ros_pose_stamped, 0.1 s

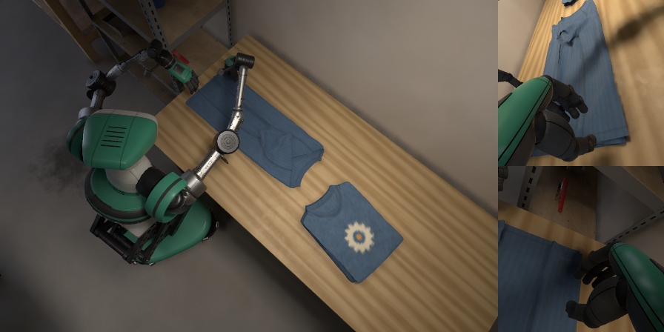R 718 -39 899, -4 -7 -100, 42 90 -7, 32, tips 15 23 124, 21 70 125, 4 71 126, -12 71 122, -28 73 109. L 541 89 898, 0 -9 -100, -15 98 -9, 32, tips 15 -23 125, 21 -70 125, 4 -70 126, -13 -70 122, -28 -73 109. Base. Camera 90 -574 2077, 25 18 -95, 58 -82 0
right_pose: {position: {x: 0.7175, y: -0.0391, z: 0.8994}, orientation: {x: -0.217, y: -0.976, z: 0.036, w: 0.011}}
right_gripper: {position: 0.0323}
right_thumb: {thumb_x: 0.0149, thumb_y: 0.0233, thumb_z: 0.1245}
right_index: {index_x: 0.0210, index_y: 0.0703, index_z: 0.1255}
right_middle: {middle_x: 0.0040, middle_y: 0.0708, middle_z: 0.1255}
right_ring: {ring_x: -0.0124, ring_y: 0.0706, ring_z: 0.1215}
right_little: {little_x: -0.0275, little_y: 0.0733, little_z: 0.1092}
left_pose: {position: {x: 0.5414, y: 0.0894, z: 0.8979}, orientation: {x: 0.077, y: -0.996, z: 0.045, w: 0.003}}
left_gripper: {position: 0.0321}
left_thumb: {thumb_x: 0.0152, thumb_y: -0.0233, thumb_z: 0.1248}
left_index: {index_x: 0.0212, index_y: -0.0702, index_z: 0.1254}
left_middle: {middle_x: 0.0039, middle_y: -0.0705, middle_z: 0.1256}
left_ring: {ring_x: -0.0128, ring_y: -0.0705, ring_z: 0.1217}
left_little: {little_x: -0.0278, little_y: -0.0726, little_z: 0.1094}
base: {forward: 0.0000, left: 0.0000, turn_left: 0.000}

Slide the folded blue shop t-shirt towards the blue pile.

right_pose: {position: {x: 0.7175, y: -0.0392, z: 0.8995}, orientation: {x: -0.217, y: -0.976, z: 0.035, w: 0.010}}
right_gripper: {position: 0.0324}
right_thumb: {thumb_x: 0.0153, thumb_y: 0.0230, thumb_z: 0.1248}
right_index: {index_x: 0.0210, index_y: 0.0705, index_z: 0.1255}
right_middle: {middle_x: 0.0040, middle_y: 0.0708, middle_z: 0.1256}
right_ring: {ring_x: -0.0124, ring_y: 0.0706, ring_z: 0.1216}
right_little: {little_x: -0.0275, little_y: 0.0731, little_z: 0.1092}
left_pose: {position: {x: 0.5378, y: 0.0743, z: 0.8984}, orientation: {x: 0.073, y: -0.996, z: 0.045, w: 0.003}}
left_gripper: {position: 0.0323}
left_thumb: {thumb_x: 0.0153, thumb_y: -0.0231, thumb_z: 0.1248}
left_index: {index_x: 0.0212, index_y: -0.0703, index_z: 0.1254}
left_middle: {middle_x: 0.0039, middle_y: -0.0705, middle_z: 0.1255}
left_little: {little_x: -0.0278, little_y: -0.0720, little_z: 0.1094}
base: {forward: 0.0035, left: 0.0075, turn_left: 0.009}
